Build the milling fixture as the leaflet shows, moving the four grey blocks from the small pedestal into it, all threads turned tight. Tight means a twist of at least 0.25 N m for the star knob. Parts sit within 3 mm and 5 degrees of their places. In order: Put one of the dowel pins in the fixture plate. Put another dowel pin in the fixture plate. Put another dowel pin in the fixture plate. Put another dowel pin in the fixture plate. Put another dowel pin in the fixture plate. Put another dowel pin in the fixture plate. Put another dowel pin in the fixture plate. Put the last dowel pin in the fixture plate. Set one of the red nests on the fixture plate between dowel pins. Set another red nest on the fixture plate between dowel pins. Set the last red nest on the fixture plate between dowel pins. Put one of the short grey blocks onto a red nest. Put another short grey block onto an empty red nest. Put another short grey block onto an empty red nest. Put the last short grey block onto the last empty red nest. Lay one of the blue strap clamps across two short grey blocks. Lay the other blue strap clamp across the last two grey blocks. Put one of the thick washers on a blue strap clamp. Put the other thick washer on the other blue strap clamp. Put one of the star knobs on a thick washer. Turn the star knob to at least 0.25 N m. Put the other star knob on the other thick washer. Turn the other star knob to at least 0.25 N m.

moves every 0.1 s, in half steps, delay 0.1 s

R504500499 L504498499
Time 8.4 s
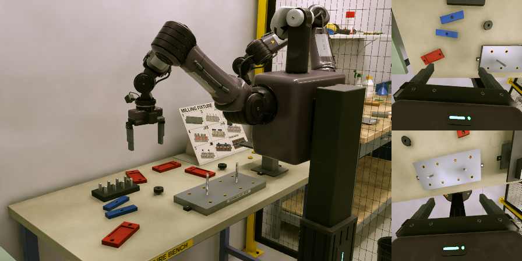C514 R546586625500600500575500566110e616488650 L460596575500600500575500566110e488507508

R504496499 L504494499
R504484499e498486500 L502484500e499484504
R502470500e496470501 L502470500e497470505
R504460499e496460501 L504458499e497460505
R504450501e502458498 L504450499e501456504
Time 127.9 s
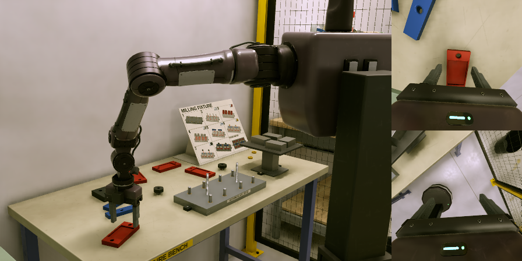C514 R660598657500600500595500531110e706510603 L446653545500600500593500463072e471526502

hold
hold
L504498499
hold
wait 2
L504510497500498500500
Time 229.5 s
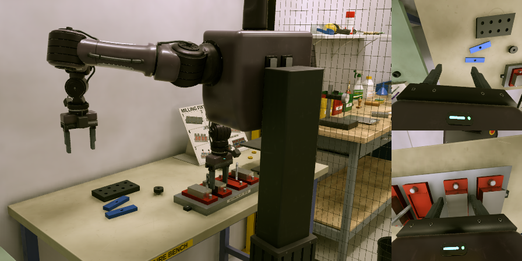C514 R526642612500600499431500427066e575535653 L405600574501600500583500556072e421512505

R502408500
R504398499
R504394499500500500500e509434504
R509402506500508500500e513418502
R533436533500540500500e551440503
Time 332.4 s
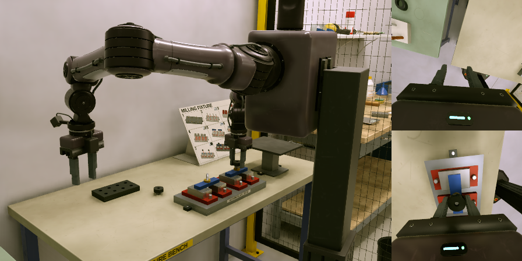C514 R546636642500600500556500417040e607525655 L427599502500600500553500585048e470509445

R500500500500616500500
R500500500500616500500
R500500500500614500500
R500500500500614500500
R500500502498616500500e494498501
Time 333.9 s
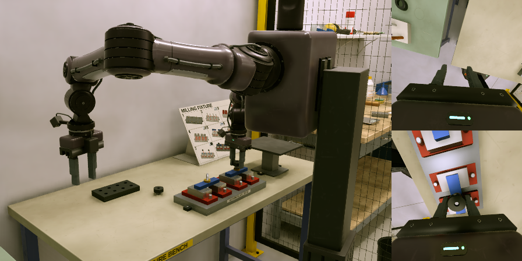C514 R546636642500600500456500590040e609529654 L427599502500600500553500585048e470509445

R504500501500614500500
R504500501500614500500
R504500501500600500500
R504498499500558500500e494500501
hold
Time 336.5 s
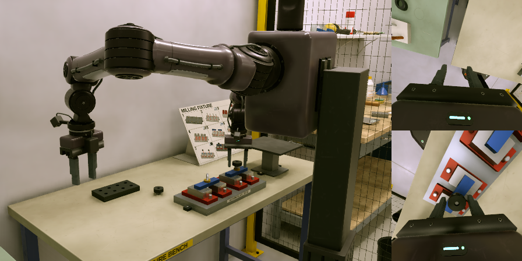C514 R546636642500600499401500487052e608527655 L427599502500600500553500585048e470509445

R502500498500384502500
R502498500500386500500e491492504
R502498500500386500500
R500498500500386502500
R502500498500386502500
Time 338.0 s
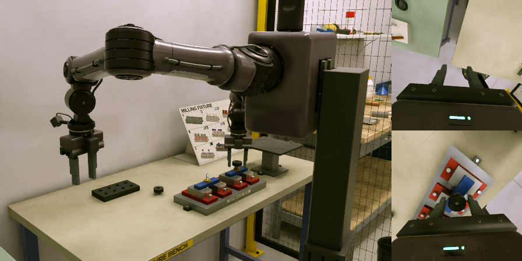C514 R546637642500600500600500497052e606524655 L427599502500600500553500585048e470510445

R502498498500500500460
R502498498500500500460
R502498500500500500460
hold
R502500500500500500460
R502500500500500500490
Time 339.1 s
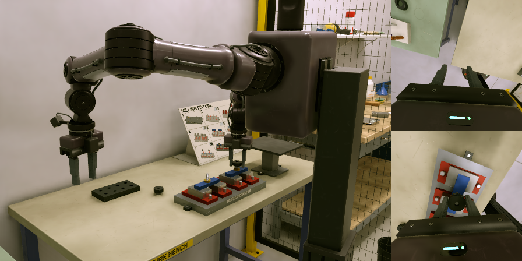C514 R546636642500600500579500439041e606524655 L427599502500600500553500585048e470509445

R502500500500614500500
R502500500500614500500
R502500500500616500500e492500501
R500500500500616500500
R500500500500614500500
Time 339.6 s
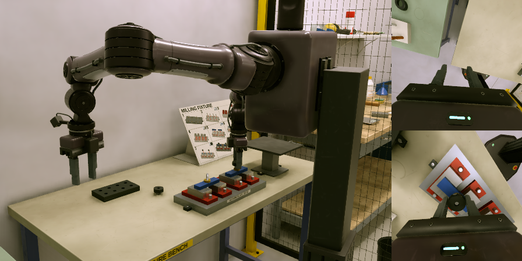C514 R546636642500600500493500400041e606525655 L427599502500600500553500585048e470509445

R500500500500614500500
R500500500500616500500
R500500502500616500500
R500500502500614500500
R500500502500616500500e494502501
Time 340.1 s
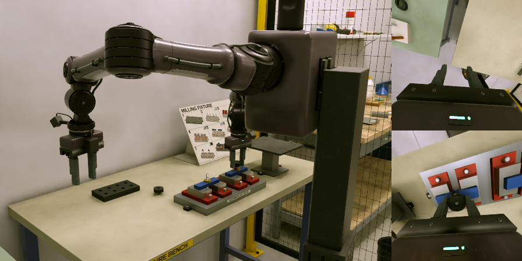C514 R546637642500600500405500470041e608527655 L427599502500600500553500585048e470509445

R502500502500616500500
R502500502500614500500
R502500502500614500500
R502500502500616500500
R502500502502616500500e492502501
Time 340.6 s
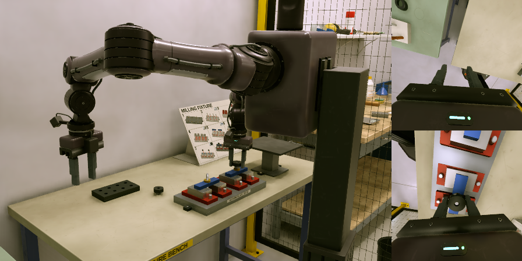C514 R546637642500600500422500563041e608529654 L427599502500600500553500585048e470509445

R502500502502614500500
R502500502500614500500
R504500501500616500500
R504500501500616500500
R504500499500614500500
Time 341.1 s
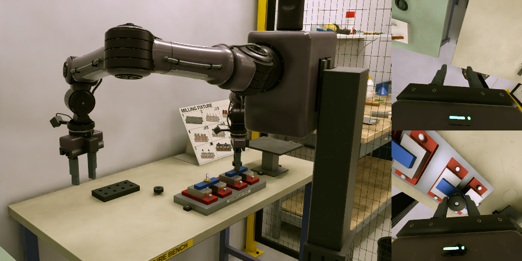C514 R546637642500600500530500595040e609530654 L427599502500600500553500585048e470509445

R504500499500580500500e494500501
R504500499500534500500
hold
hold
R504500499500500500512
hold
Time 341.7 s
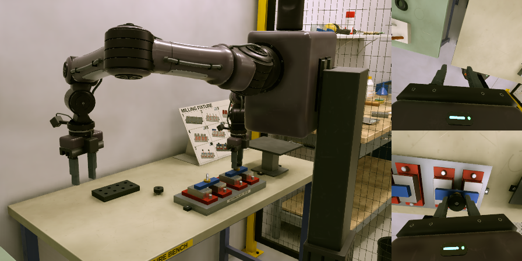C514 R546637642500600500553500585040e609529654 L427599502500600500553500585048e470509445

hold
hold
hold
hold
R500498500500486500500
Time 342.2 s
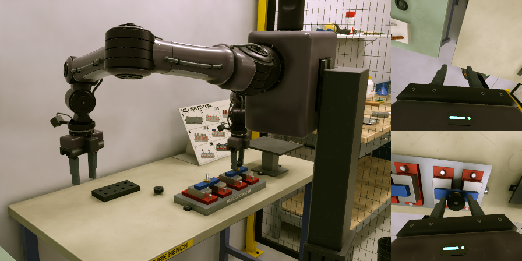C514 R546637642500600500552500585052e609530654 L427599502500600500553500585048e470509445

R500498500500444500500
R502500498500406500500
R502500498500392500500
R502498500500390502500
R502498500500388502500e490492502
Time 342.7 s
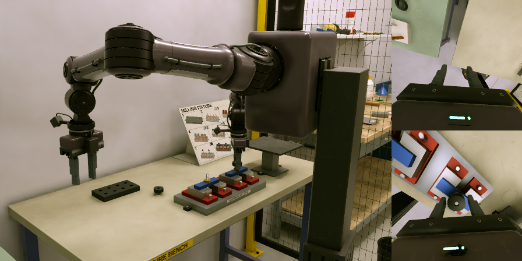C514 R546637642500600500466500594052e609529654 L427599502500600500553500585048e470509445

R502500498500388500500
R500498500500390500500
R504500499500390500500
R504500499500390500500
R502498498500390500500
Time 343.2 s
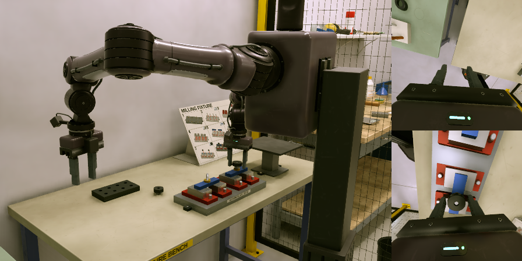C514 R546637642500600500404501527052e608528655 L427599502500600500553500585048e470510445

R502498498500390500500e491492504
R502500500500390500500
R500498500500390500500
R502498500500390500500
R502500500500390502500
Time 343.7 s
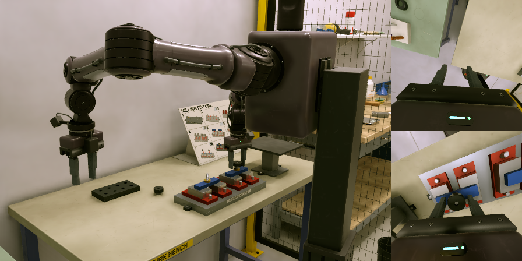C514 R546637642501600500429501430052e607527655 L427599502500600500553500585048e470510445

R504500499500390502500e492490501
R502498500500390500500
R502498500500390500500
R502500498500390500500
R502498498500390500500
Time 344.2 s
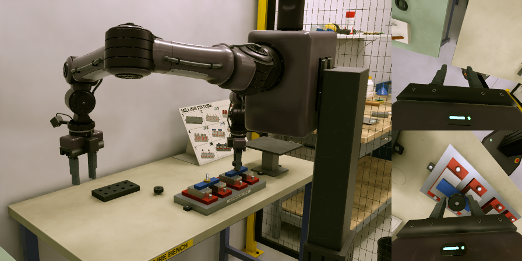C514 R546637642500600500535500406052e606525655 L427599502500600500553500585048e470509445

R502498500500390500500
R502500500500390500500
R502500500500390500500e484490503
R502498500500404500500
R502498500500446500500
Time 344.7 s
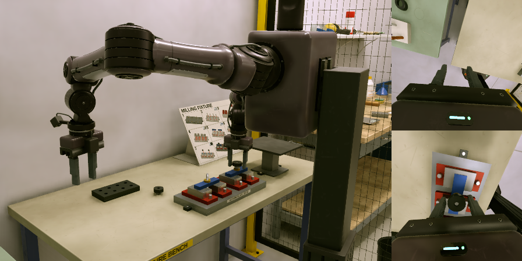C514 R546637642500600500596500474052e605524655 L427599502500600500553500585048e470509445

hold
R502498500500498500500
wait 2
R502500498500500500460
R502500498500500500460
R502500500500500500460
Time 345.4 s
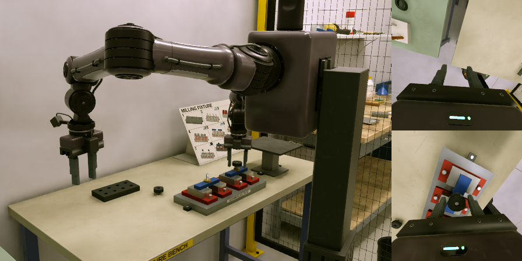C514 R546637642500600500597500477052e605524655 L427599502500600500553500585048e470509445

hold
R502498500
R502498500500500500490
R502498500500514500490
R502498500500558500490
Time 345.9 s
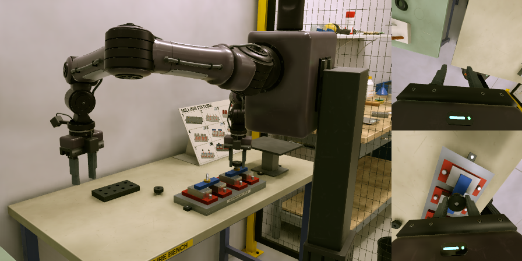C514 R546637642500600500597500475040e605524655 L427599502500600500553500585048e470509445

R500498500500596500500
R500498500500612500500
R500500500500614500500
R500500500500614500500e496504501
R500500500500614500500
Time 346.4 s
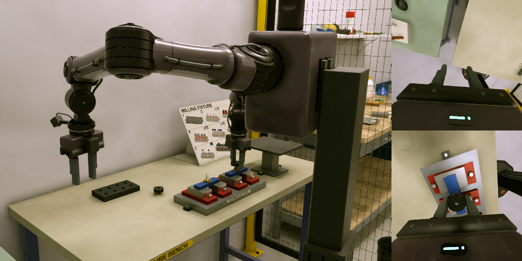C514 R546637642500600500528500404040e606526655 L428599502500600500553500585048e470509445

R500500500500614500500
R500498500500612500500
R500498500500612500500e496502501
R500498502500614500500
R500498502500614500500
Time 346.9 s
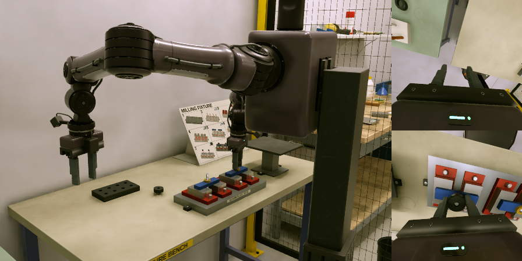C514 R546637642500600500437500422040e607527655 L427599502500600500553500585048e470509445

R500500502502614500500
R500498502502614500500
R500498502500614500500e496502501
R500498502500614500500
R500498502500614500500
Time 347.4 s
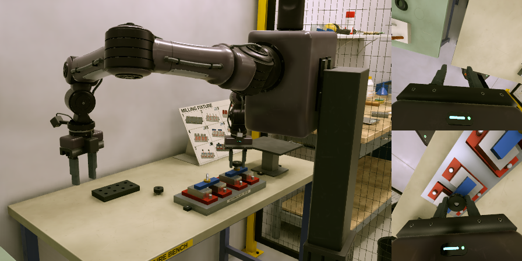C514 R546637642500600500404500529040e608528655 L427599502500600500553500585048e470509445

R502498502500614500500
R502498502500614500500
R502498502500614500500e492498501
R502498502500606500500
R502498502500580500500
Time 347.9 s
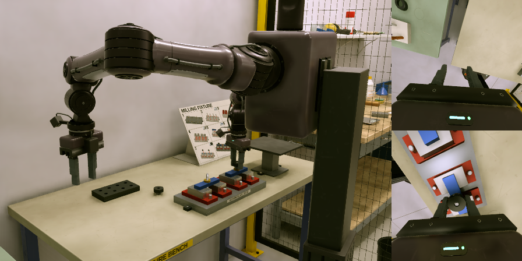C514 R546637642500600500469500595040e608529654 L427599502500600500553500585048e470510445

R502498502500558500500
R502498502500550500500
R502498502500548500500
R502498500500550500500
R502498500500546500500
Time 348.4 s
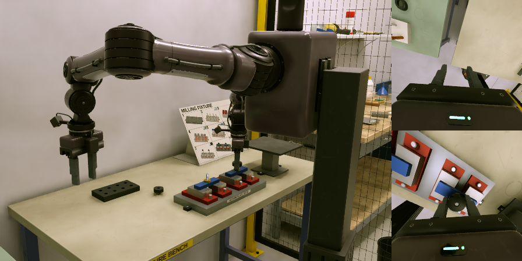C514 R546637642500600500526500597040e609530654 L427599502500600500553500585048e470510445

R502498500500534500500
R502498500500524500500
R502498500500520500500
R502498500500522500500
R502498500500522500500
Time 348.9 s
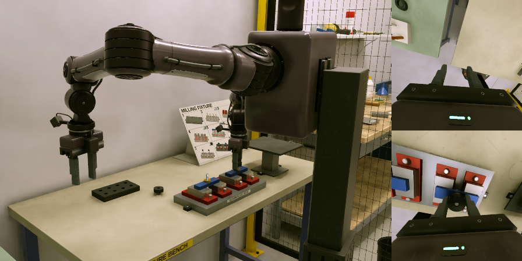C514 R546637642500600500544500590040e609530654 L427599502500600500553500585048e470510445

R502498500500518500500
R502498500500512500500
hold
hold
R504498499500504500517
hold
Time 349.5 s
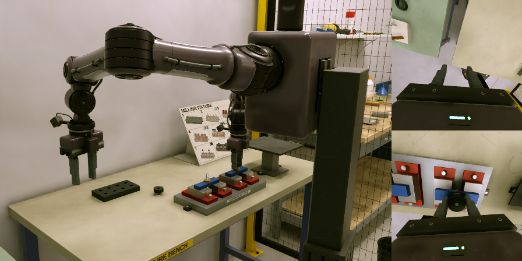C514 R546637642500600500551500586041e609530654 L427599502500600500553500585048e470510445

hold
hold
hold
hold
R502494500
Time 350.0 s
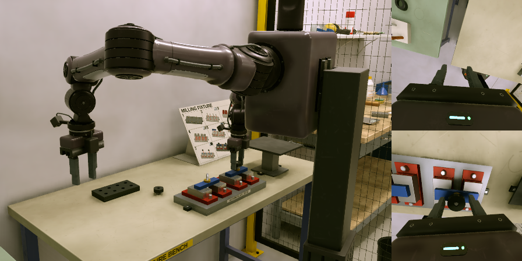C514 R546637642500600500553500585058e609530654 L427599502500600500553500585048e470510445

R502480500
R500464498
R498452498
R487452494
R453468488500498500500
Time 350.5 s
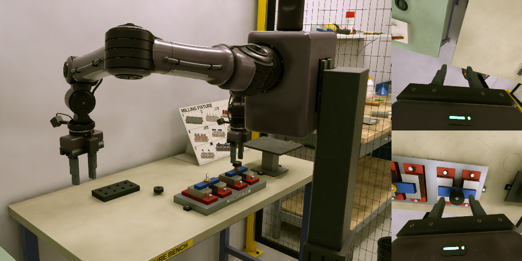C514 R543627642500600500553500585058e611528654 L428599502500600500553500585048e470510445

R422488484500496500500e415506516
R409502480500496498500
R407510481500496500500
R411518480500496500500
R412522478500496500500
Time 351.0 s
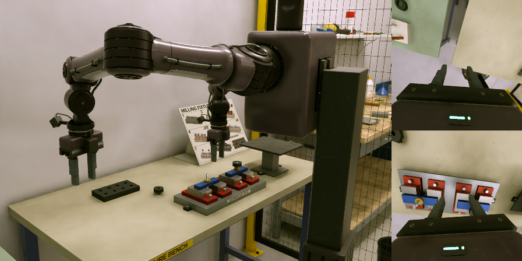C514 R518629637501600500549500587058e586531656 L427599502500600500553500585048e470509445

R410526478500494502500
R407530479500494502500
R403530479
R403530479500496502500e396518454
R405530479500494502500
